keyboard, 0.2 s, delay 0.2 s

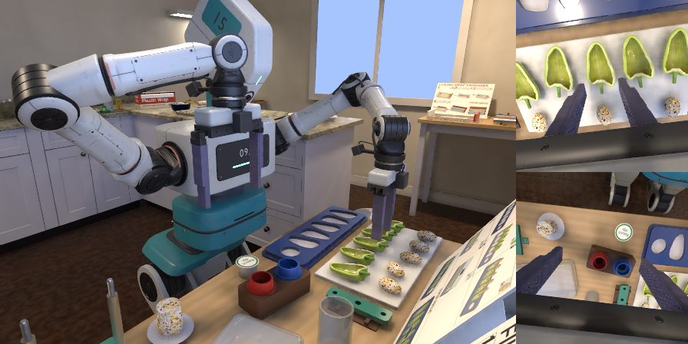R -54 235 638, 0 100 0, 67 0 74, 128. L 308 397 785, 0 100 0, 63 0 78, 54. Base. Camera 466, 0 29 96, 100 1 0

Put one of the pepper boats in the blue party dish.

L> a1 f7 w1
